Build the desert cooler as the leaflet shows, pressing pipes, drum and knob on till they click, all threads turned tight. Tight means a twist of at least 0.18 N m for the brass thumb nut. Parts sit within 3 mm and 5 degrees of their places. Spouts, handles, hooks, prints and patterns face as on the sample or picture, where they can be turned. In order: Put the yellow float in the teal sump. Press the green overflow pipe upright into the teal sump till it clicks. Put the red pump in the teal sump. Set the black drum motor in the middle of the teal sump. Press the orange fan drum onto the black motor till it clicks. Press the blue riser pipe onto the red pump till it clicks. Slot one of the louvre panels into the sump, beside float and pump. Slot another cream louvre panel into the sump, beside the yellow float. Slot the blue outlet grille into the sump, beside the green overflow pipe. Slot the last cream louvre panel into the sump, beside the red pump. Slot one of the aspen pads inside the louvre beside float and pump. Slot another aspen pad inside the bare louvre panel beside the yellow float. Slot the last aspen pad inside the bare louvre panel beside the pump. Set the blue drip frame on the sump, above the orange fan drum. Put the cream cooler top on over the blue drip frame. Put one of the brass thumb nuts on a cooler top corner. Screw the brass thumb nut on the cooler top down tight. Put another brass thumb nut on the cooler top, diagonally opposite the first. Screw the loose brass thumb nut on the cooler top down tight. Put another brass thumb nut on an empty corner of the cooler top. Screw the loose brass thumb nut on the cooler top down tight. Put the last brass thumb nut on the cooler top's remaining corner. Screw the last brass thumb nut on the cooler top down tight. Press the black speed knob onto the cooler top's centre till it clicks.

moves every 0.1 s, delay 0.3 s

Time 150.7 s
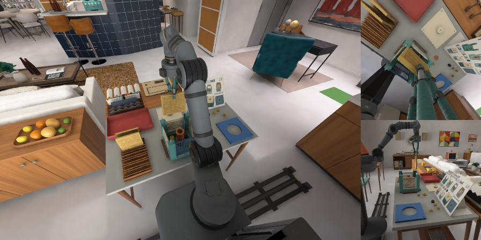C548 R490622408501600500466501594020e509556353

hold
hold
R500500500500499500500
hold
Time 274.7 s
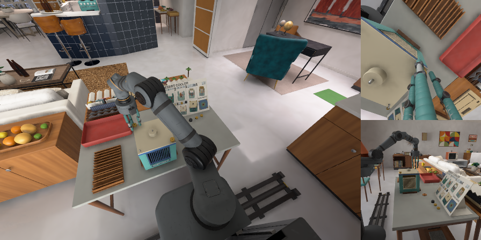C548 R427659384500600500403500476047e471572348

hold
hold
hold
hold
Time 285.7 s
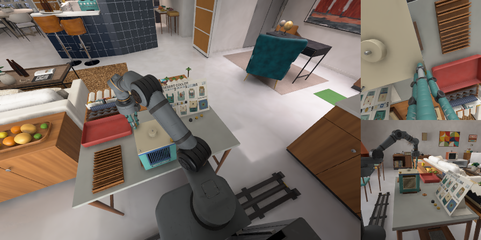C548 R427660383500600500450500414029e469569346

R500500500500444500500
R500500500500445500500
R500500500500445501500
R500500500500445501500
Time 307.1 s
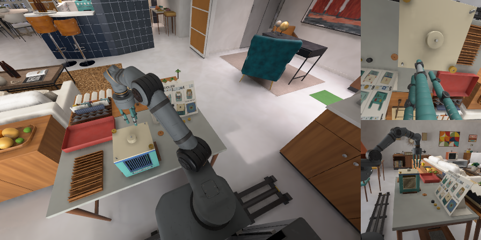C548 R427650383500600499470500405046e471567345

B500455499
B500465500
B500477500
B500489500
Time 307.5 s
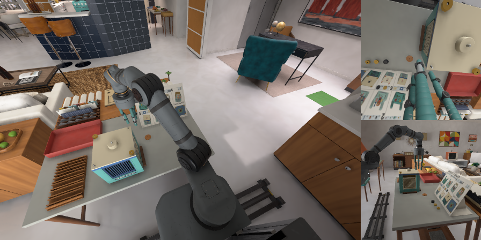C548 R427650383500600499470499405046e470567345

hold
hold
hold
hold
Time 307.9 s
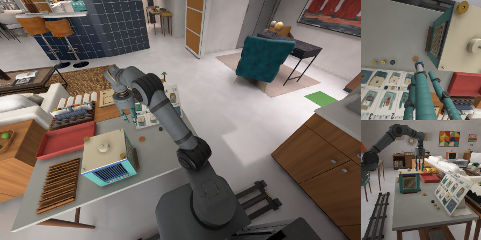C548 R427650383500600499470499405046e470567345

hold
hold
hold
R504504504500496500500
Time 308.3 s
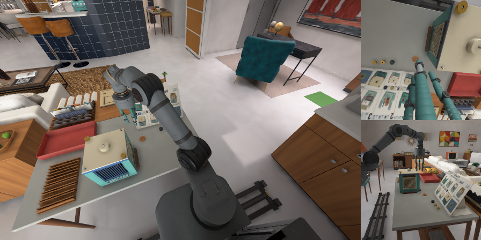C548 R427650383500600499470500405046e470567345

R509508509500492500500
R516515516500485500500
R523521522500478500500
R528526527500473501500
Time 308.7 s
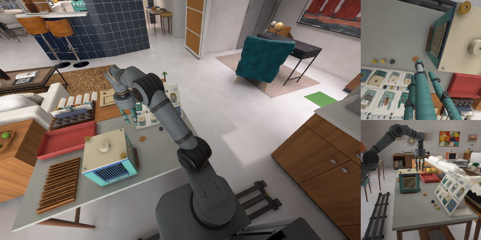C548 R429652385500600500475500403046e472567347

R530528529500471501500
R531529531501470501500
R530529531501469501500
R531529530501469500500
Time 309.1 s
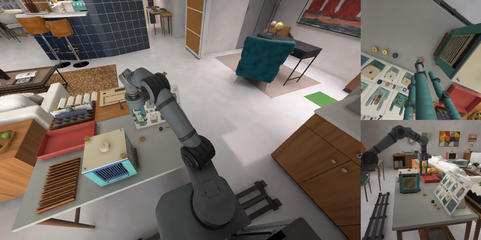C548 R440662396500600499514499401046e478572354

R530528530501470500500
R530528531501470500503
R530530530500469500500
R529531529500469501500
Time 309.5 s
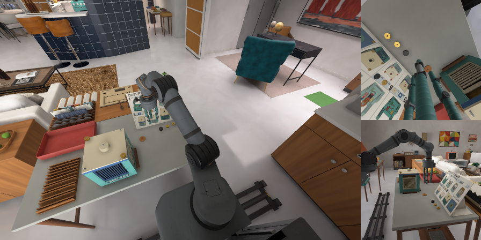C548 R454675409500600500557500418046e484580364

R527532528501469501500
R524534524501470501500
R518535518501472500500
R510534511501478500500
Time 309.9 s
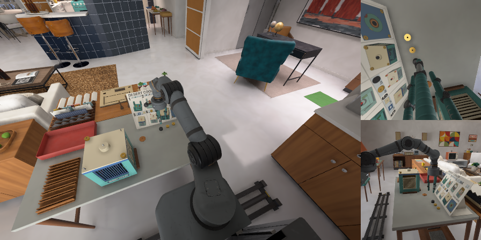C548 R467689422500600499588499452049e491592374

R502530504501486500500
R500521501501494500500
R499512500
R500505500501500500500
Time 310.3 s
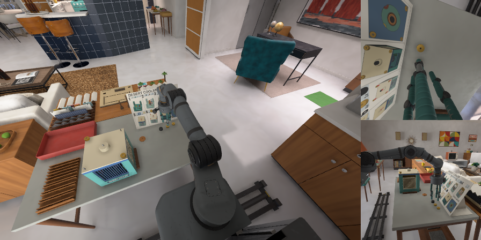C548 R472704427500600499599500484049e493606378

hold
hold
R499500500
hold
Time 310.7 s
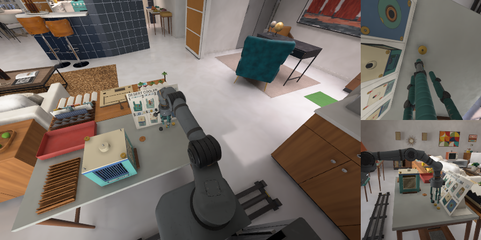C548 R472707427500600500599500485049e493607378

hold
R501507502
R501514503
R501519502
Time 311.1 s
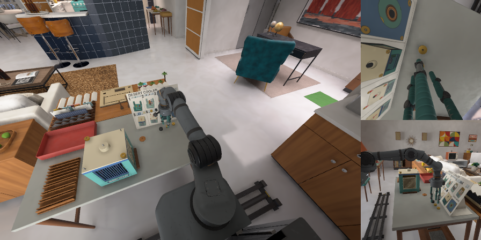C548 R472707427500600500599500485049e493607378

R501521502
R500517501
R500512501
R500506501
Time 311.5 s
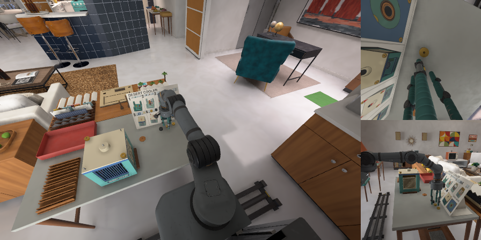C548 R472715428500600500599500485049e492615379

hold
hold
R500502500500500501490
R500500500500500501490
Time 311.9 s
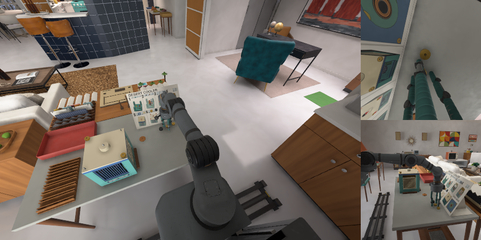C548 R472717429501600500599499485049e492618379

R500499500500500500460
R499499500500500500460
R499499500500500500463
hold
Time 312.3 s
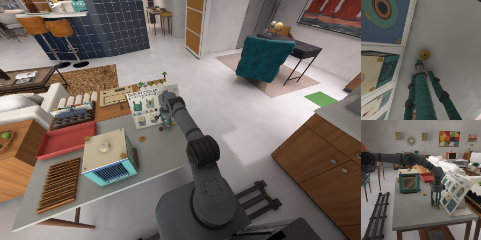C548 R472717428500600500599500485037e492616379

hold
hold
hold
R500493500500498500500
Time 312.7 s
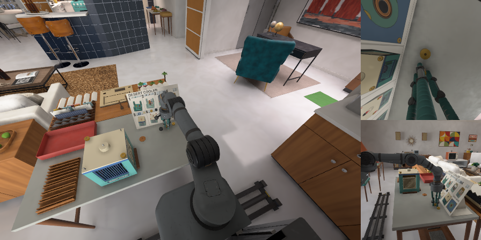C548 R472717428500600500599500485025e492616379

R500483500500495500500
R500469500500486500500
R500457499500477500500
R501449499499472500500
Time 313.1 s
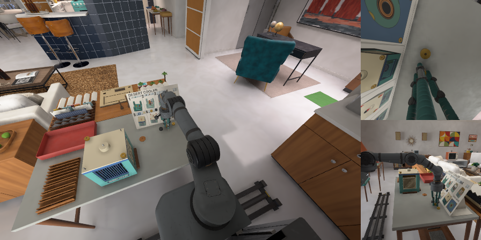C548 R472713428500600500599500488025e493613379

R501446498499470500500
R500445498499469500500
R498446496499469500500
R494449492499468499500
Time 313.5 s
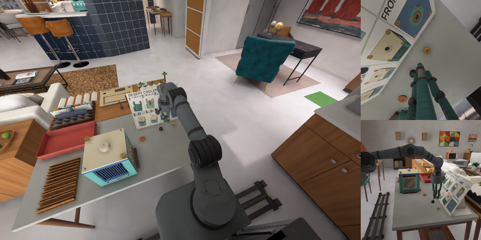C548 R472692428499600501596500528025e494597377

R491454488500467499500
R486461482500466500500
R482466477499466500500
R479473472499467499500e493481481
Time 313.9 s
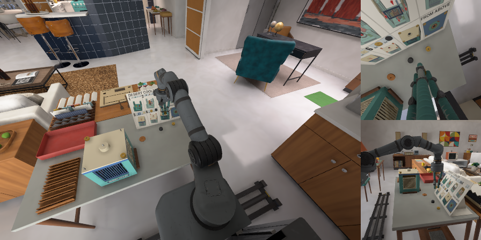C548 R470670425500600501572500569025e494585372

R475480467500467499500e492481479
R471486462500468500500
R468490459499469500500
R466494457499469500500
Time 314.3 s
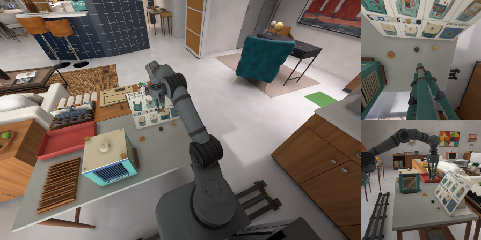C548 R461658414500600501528499596025e492575363

R465496456499469500500
R466497456500469500500
R466497456500470500500
R467496457499470500500
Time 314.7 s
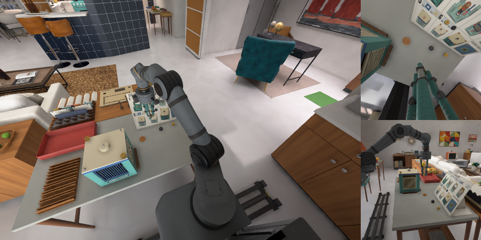C548 R446654395500600500481500598025e486568353

R466496457499470500500
R466497457500470500500
R466497456500470500500
R467496456499470500500
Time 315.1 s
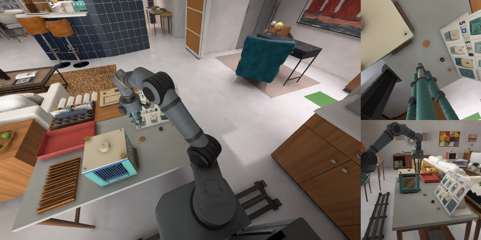C548 R431653376500600500438500579025e478565343

R466496457499470501500
R466497457500470501500
R466497457500470501500
R466497457500470500500
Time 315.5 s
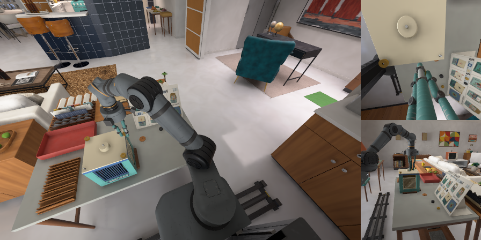C548 R416651357500600500410500543025e469565333

R466496457500470500500
R466497457500470501500
R466497457500470501500
R467497458500470501500
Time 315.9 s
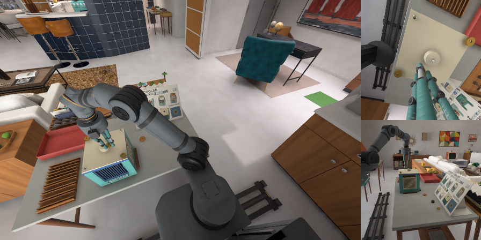C548 R401650338500600500400500498025e457567323

R468497459500471501500
R472499465500475500500
R478502473500481500500
R488507485500489501500
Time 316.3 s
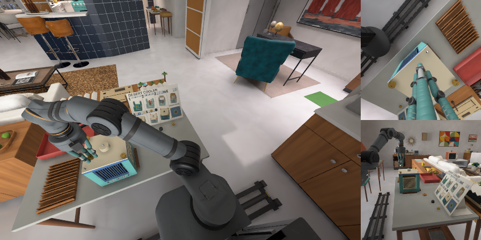C548 R386649319500600499411500454025e445571311

R496509495
R501506501
hold
hold
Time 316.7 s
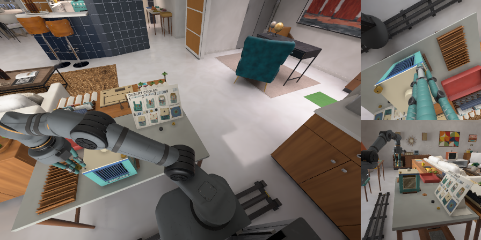C548 R380651312500600500421500438025e439575306

hold
hold
hold
R499504503e499506503
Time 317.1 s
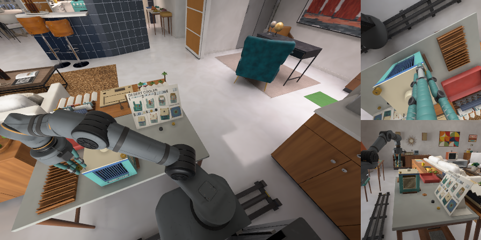C548 R380652312500600500421500438025e439575307

R498507505
R498509507
R498509506
R498508504
R499506501
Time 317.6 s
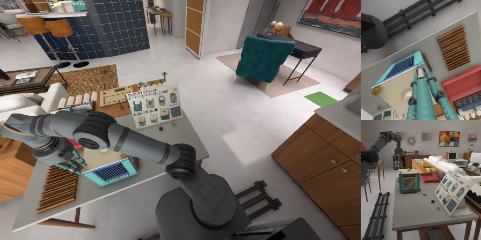C548 R380654313500600500421500438025e439577308

R500505500
R500505500
R500504499
hold
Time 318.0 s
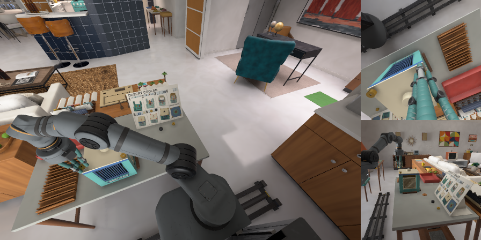C548 R379657315500600500421500438025e438578309

hold
R500502499
R500505499500503500500
R500504499500522500500
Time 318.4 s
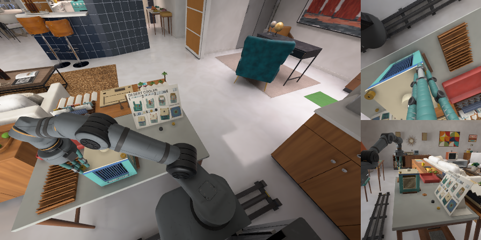C548 R379658315500600500421500438025e438579309

R500501499500544499500
R500501499500554499500
R500501499500554499500
R501501499499554500500e500506503
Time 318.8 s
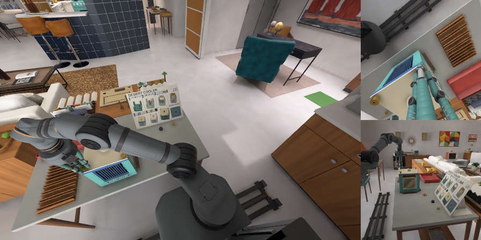C548 R379659315500600500405500468025e438579309

R501501498499555500500
R501501498499555499500
R501501498499555499500
R501501498499555500500
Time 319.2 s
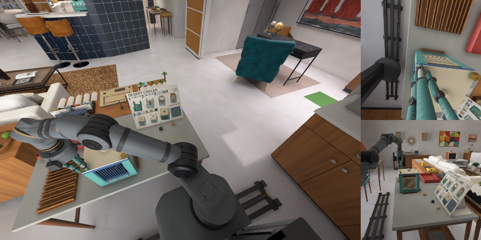C548 R379659315499600501412499548025e438581309

R501501498499555500500
R500501498499555499500
R500501498499554500500e499508502
R500501498499555500500
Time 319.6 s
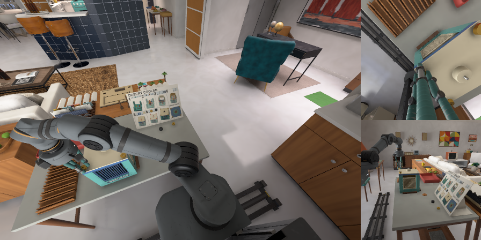C548 R379660315500600501477499597025e438581309

R500501498499555500500
R500500498499555500500
R500500498499554500500
R500500498499554500500
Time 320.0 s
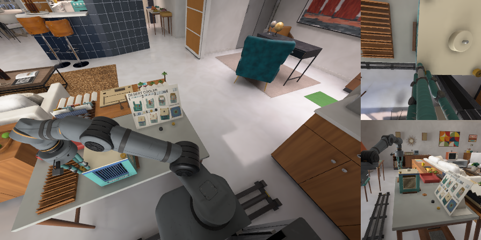C548 R379660315500600501556499583025e438584309

R500500498499555500500
R500500498499555500500e499508502
R500500498499554500500
R500500498499555500500
